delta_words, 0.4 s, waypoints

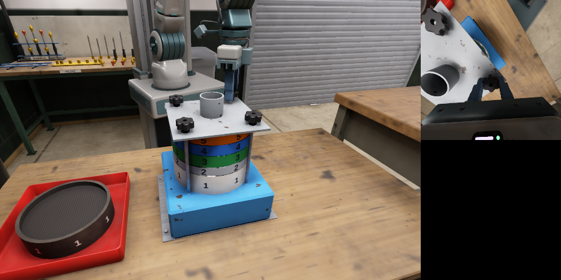R 56 188 573, 0 100 0, 34 0 94, 33. Base. Camera 461, 0 50 87, 100 -1 0

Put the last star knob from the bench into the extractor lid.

R right 0 cw 7 open 12 B500500500
